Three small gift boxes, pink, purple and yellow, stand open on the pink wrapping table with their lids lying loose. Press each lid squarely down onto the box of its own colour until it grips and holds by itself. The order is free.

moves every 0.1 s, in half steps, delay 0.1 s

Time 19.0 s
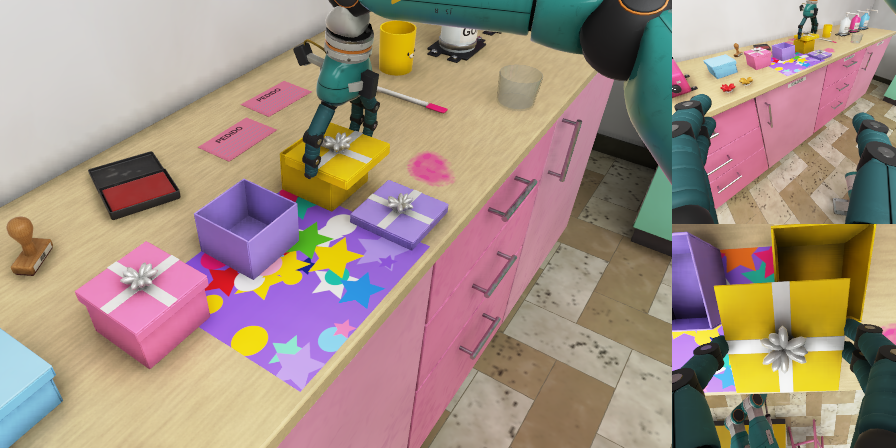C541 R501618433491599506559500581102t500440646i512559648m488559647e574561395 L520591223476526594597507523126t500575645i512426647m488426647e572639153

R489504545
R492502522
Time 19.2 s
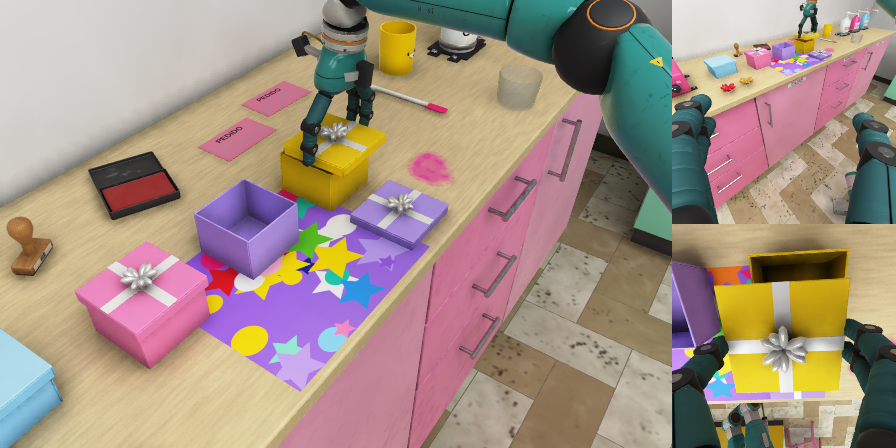C541 R500618440491599506559500581102t500440646i512559648m488559647e568565394 L520591223476526594597507523126t500575645i512426647m488426647e572639153

R495500506
hold
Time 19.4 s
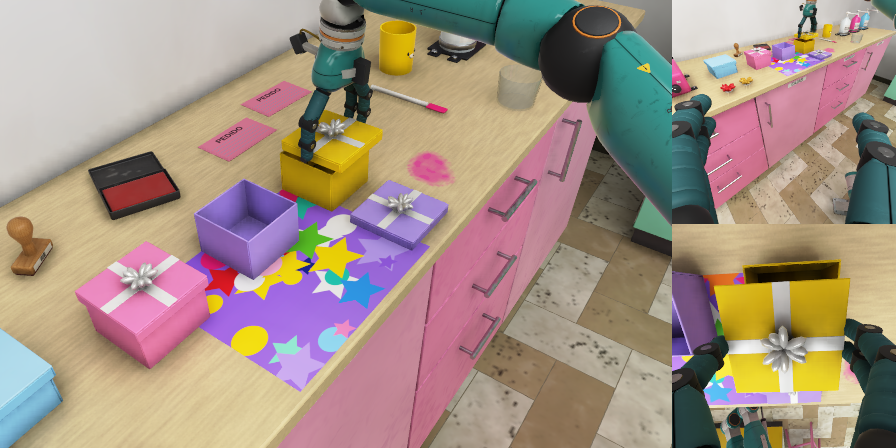C541 R500619442491599506559500581102t500440646i512559648m488559647e564567394 L520591223476526594597507523126t500575645i512426647m488426647e572639153

R500498500502500501500
hold
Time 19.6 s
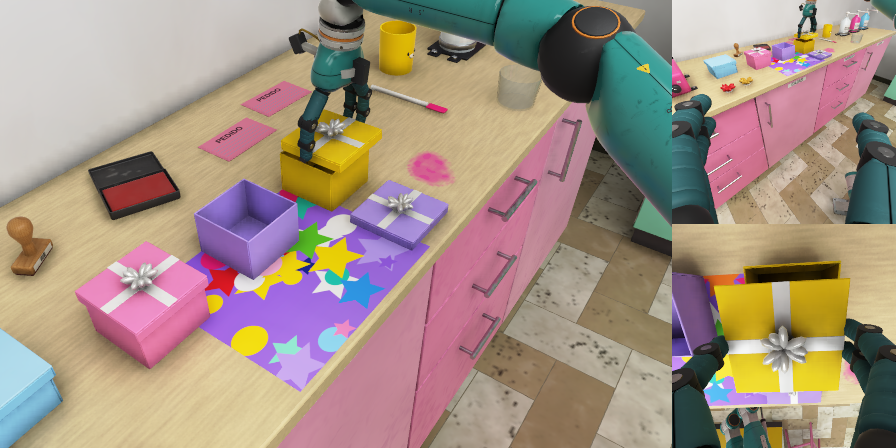C541 R499619442491599507558500581102t500440646i512559648m488559647e564567394 L520591223476526594597507523126t500575645i512426647m488426647e572639153

R500500500
R499502502
